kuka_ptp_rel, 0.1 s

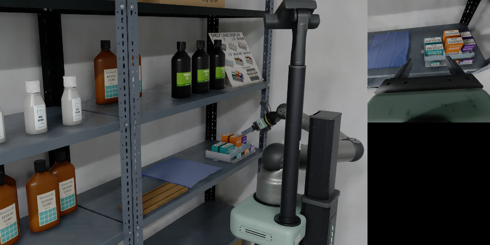R joints 125 94 107 115 103 -52 -12, 371 -428 1033, 83 0 -56, 0 -100 0, 86. Torso joints 520. Base. Camera -510 1388 1554, 56 -79 -23, -82 -58 0

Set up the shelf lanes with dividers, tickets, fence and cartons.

END
